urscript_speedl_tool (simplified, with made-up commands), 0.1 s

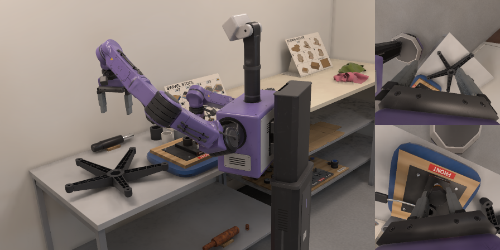R 6 756 1903, 0 100 0, -30 0 -95, 42. L -287 466 1484, 0 100 0, -94 0 34, 94. Base. Camera 1600, -2 34 94, 100 6 0

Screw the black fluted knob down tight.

right: speedl(in_tool([0.000, 0.000, 0.000, 0.00, 0.00, 0.00]), a=5)
right: rq_move(169)
left: speedl(in_tool([0.000, 0.000, 0.000, 0.00, 0.00, 0.00]), a=5)
left: rq_move(0)
set_base([0.000, 0.000, 0.00])
